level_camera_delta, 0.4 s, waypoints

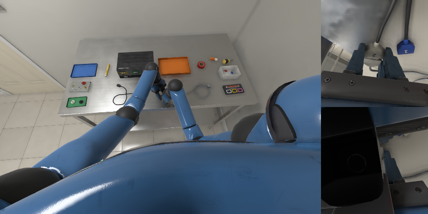R 43 749 397, -14 98 14, 72 1 70, 38. L 9 746 431, 25 94 -25, 71 -1 70, 38. Camera 1629, 0 91 42, 100 0 0

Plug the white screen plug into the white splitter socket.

R497514500500500500462 L499515499500500500490
